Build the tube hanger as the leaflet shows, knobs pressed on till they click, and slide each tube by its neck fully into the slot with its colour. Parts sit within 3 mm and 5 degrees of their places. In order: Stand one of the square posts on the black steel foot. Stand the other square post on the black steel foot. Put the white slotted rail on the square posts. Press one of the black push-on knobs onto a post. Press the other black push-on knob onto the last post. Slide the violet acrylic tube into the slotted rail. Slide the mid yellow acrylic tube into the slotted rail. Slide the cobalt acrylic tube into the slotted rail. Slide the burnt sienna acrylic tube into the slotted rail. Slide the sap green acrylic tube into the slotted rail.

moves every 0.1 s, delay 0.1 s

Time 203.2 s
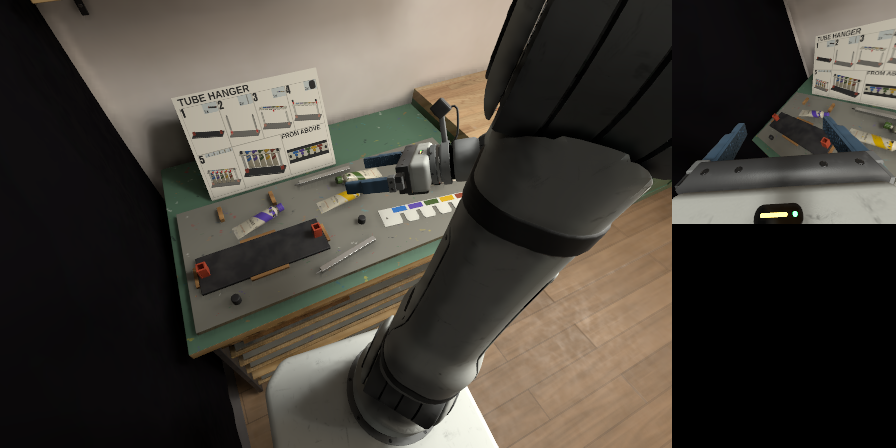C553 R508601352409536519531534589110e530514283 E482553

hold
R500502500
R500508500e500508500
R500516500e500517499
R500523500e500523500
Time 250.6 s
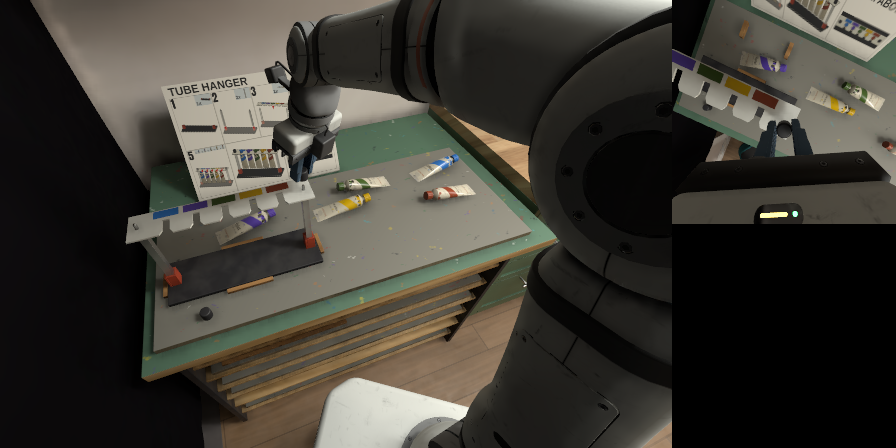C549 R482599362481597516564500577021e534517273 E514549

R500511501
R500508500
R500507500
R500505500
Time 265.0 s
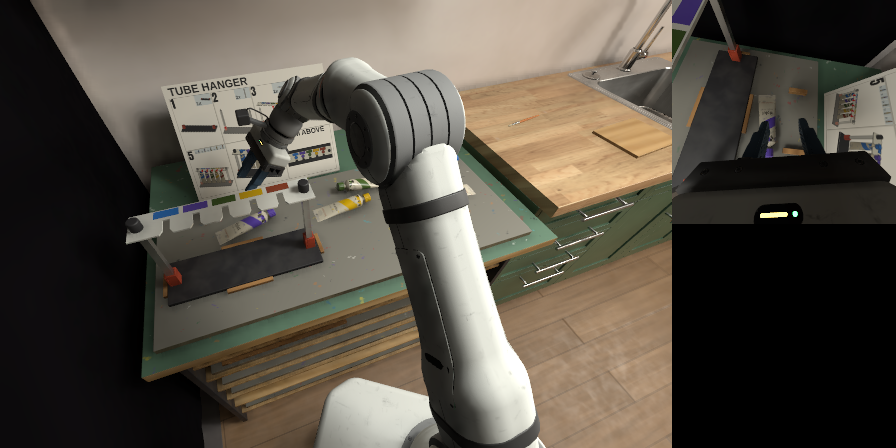C549 R450628387438576481449479583041e519545320 E514549

R539528502506499504500
R529520499
R520514498
R510508499
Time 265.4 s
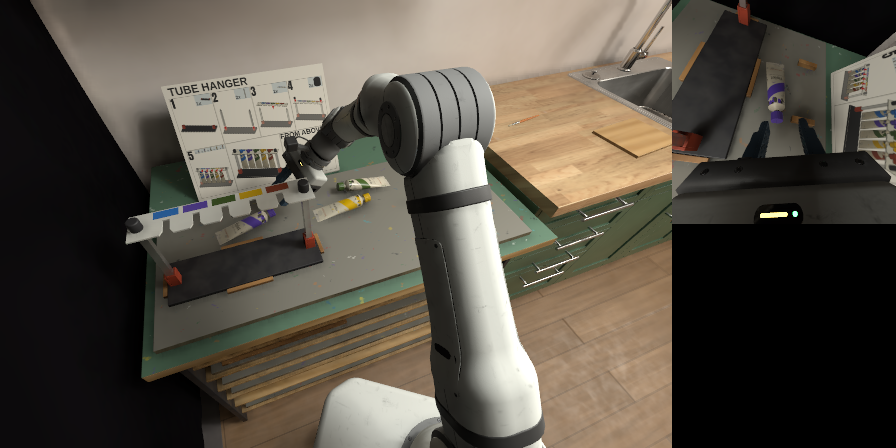C549 R464638388434573485449471581041e525545322 E514549

R504503499
hold
hold
hold
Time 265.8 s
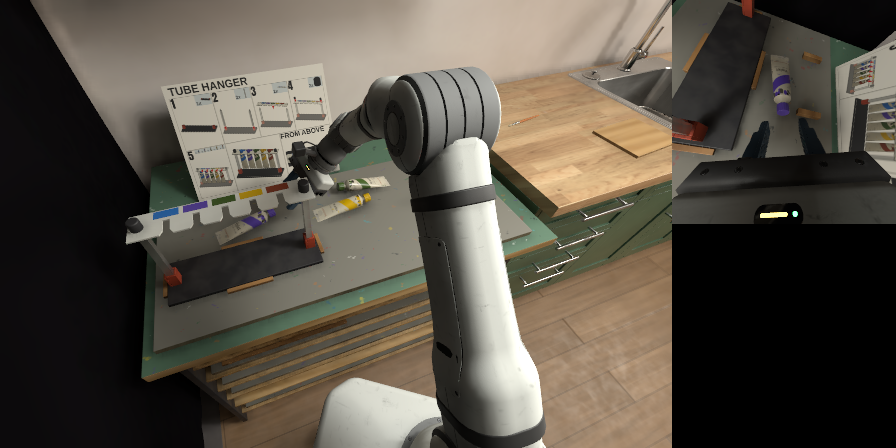C549 R466640387434574485449471581041e525545322 E514549

R493506498
R487513496500501499500
R482519495
R483519495
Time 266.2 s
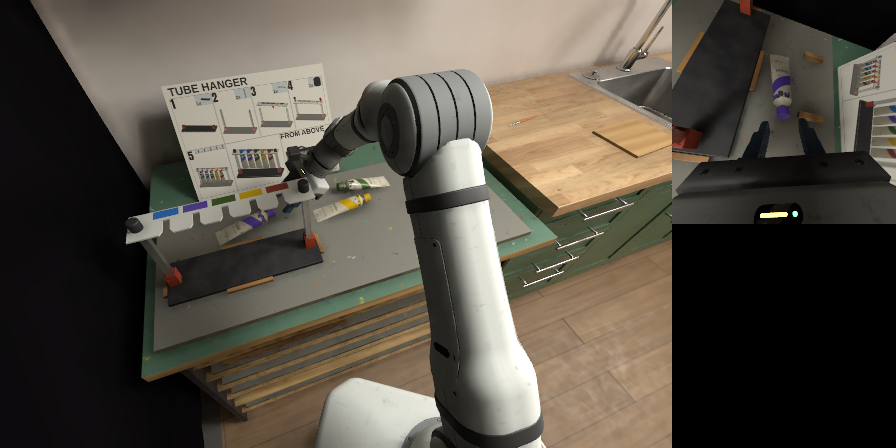C549 R463643386435574485449471581041e524546322 E514549

R485516496
R488513497
hold
hold
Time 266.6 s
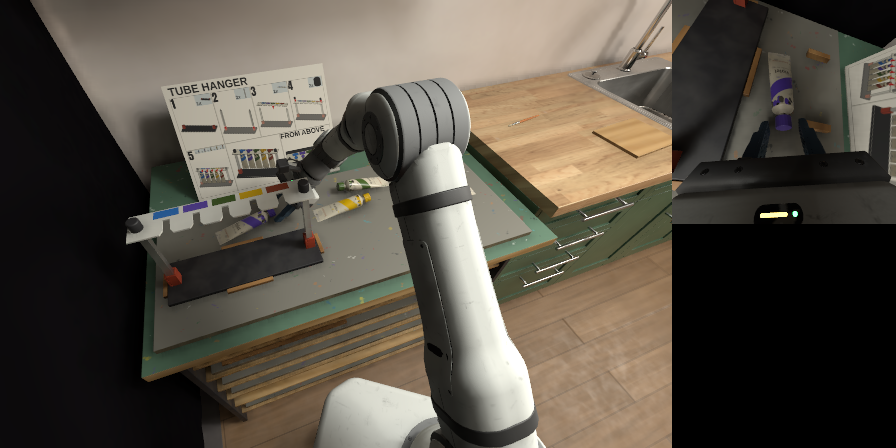C549 R457650385435574485449472581041e520549324 E514549

R500500500
hold
hold
R500500500501500500460
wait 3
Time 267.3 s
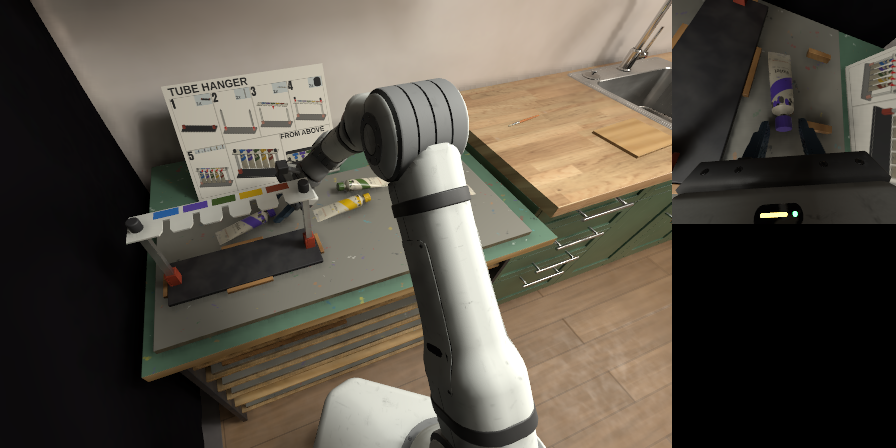C549 R457650385435574486449471581033e520549324 E514549

hold
hold
R500493500
R500482500
